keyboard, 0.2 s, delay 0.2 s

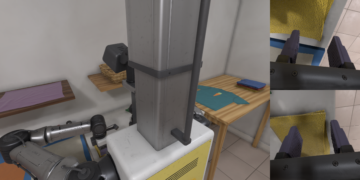R -13 612 705, -4 100 8, 50 9 -86, 54. L -208 611 589, -5 100 8, 51 9 -86, 54. Base. Camera 664, -2 41 91, 100 4 0

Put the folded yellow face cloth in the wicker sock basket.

R> f15 w1 L> a3 f15 w1
